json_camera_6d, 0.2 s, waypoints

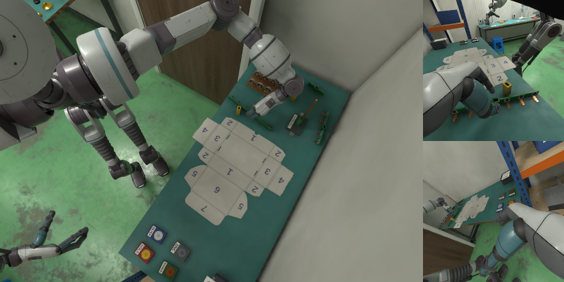R -566 325 956, 31 -64 70, 86 50 7, 119, tips 21 -14 152, 30 130 154, 6 130 155. L 209 -163 1256, -34 7 94, 62 -74 28, 17, tips 21 -32 153, 23 -84 155, 8 -54 93. Base. Camera 1183, 0 -34 -94
{"right": {"position": [-0.566, 0.325, 0.956], "rotation": [0.395, -0.585, -0.708, 0.864, 0.498, 0.072], "gripper": 0.119, "thumb": [0.021, -0.014, 0.152], "index": [0.030, 0.130, 0.154], "middle": [0.006, 0.130, 0.155]}, "left": {"position": [0.209, -0.163, 1.256], "rotation": [-0.710, -0.674, -0.205, 0.618, -0.735, 0.280], "gripper": 0.017, "thumb": [0.021, -0.032, 0.153], "index": [0.023, -0.084, 0.155], "middle": [0.008, -0.054, 0.093]}, "base": [0.000, 0.000, 0.000]}

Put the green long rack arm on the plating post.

{"right": {"position": [-0.566, 0.325, 0.956], "rotation": [0.395, -0.585, -0.709, 0.864, 0.498, 0.071], "gripper": 0.119, "thumb": [0.021, -0.014, 0.152], "index": [0.030, 0.130, 0.154], "middle": [0.006, 0.130, 0.155]}, "left": {"position": [0.207, -0.154, 1.274], "rotation": [-0.712, -0.673, -0.199, 0.617, -0.735, 0.281], "gripper": 0.018, "thumb": [0.021, -0.032, 0.154], "index": [0.023, -0.085, 0.155], "middle": [0.008, -0.055, 0.093]}, "base": [0.000, 0.000, 0.000]}
